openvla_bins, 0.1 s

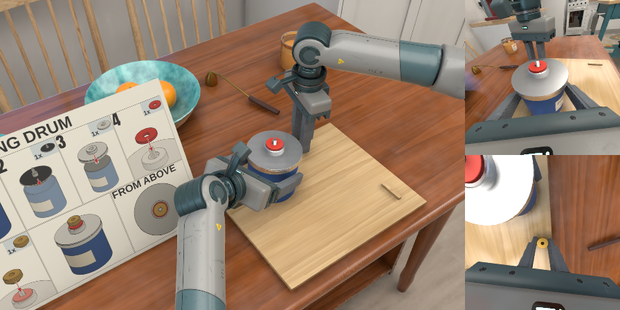R 156 -29 1092, 1 70 71, -35 -66 66, 28. L 86 25 989, 53 -18 83, 81 42 -42, 103. Camera 786, -1 -70 -71

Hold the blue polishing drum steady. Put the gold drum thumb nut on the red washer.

128 128 128 128 128 128 37 128 128 128 128 128 128 186
